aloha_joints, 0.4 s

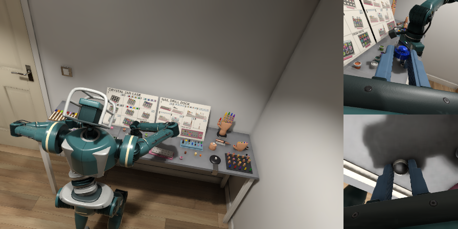R joints 95 45 -118 118 -99 67 -152, 379 -181 14, 0 0 -100, 71 -71 0, 25. L joints 42 68 -68 127 -4 19 66, 375 67 187, 26 -97 0, -97 -26 1, 23. Torso joints 335. Base. Camera -843 -384 1369, 78 -2 -63, 10 -98 16
[0.739, 1.179, -1.181, 2.212, -0.067, 0.335, 1.159, 0.21, 1.666, 0.791, -2.062, 2.056, -1.720, 1.169, -2.649, 0.23, 0.335, 0.000, 0.000, 0.000]

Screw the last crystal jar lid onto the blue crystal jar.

[0.738, 1.180, -1.181, 2.213, -0.066, 0.335, 1.158, 0.00, 1.693, 0.800, -2.044, 2.073, -1.690, 1.195, -2.653, 0.00, 0.336, 0.000, 0.000, 0.000]
